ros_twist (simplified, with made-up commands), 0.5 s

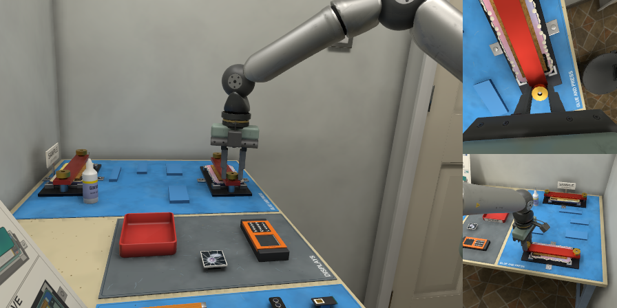R 534 -363 53, 0 0 -100, -97 25 0, 29. Base. Camera 729 413 299, -23 -94 -24, -97 22 6

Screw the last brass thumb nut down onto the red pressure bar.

twist: {linear: {x: 0.001, y: -0.001, z: 0.000}, angular: {x: 0.00, y: 0.00, z: -2.21}}
gripper: {position: 0.000}
cmd_vel: {linear: {x: 0.000, y: 0.000}, angular: {z: 0.000}}
